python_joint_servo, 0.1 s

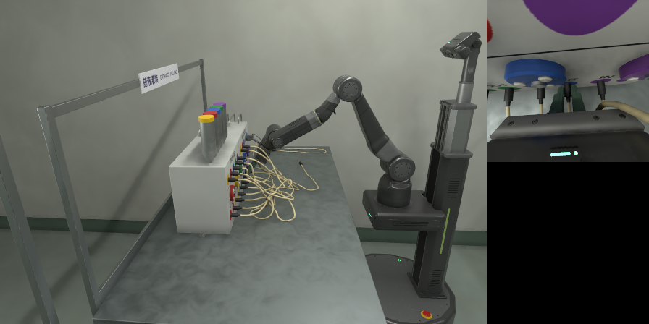R joints -6 41 77 -8 27 13, 739 -11 68, 57 -1 -82, -2 -100 0, 14. Torso joints 340. Base. Camera 566 1484 686, 12 -93 -36, -99 -11 -5
arm.servo_j([-0.100, 0.720, 1.337, -0.146, 0.479, 0.223])
arm.gripper.move(0.014)
torso.move(0.340)
base.move(0.000, 0.000, 0.000)

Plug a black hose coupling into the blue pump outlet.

arm.servo_j([-0.100, 0.717, 1.342, -0.149, 0.481, 0.226])
arm.gripper.move(0.025)
base.move(-0.001, 0.000, 0.000)
